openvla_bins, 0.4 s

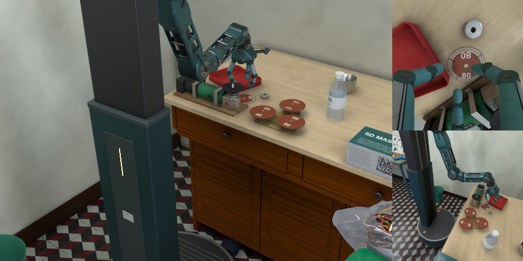R 191 -198 2150, 6 84 55, -39 52 -76, 55, tips 0 -36 153, 31 18 153, -31 18 152. Base. Camera 1014, -3 -86 -51

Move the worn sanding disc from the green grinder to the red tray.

128 128 128 128 128 128 169 128 117 128 138 134 128 118 134 128 128 128 128
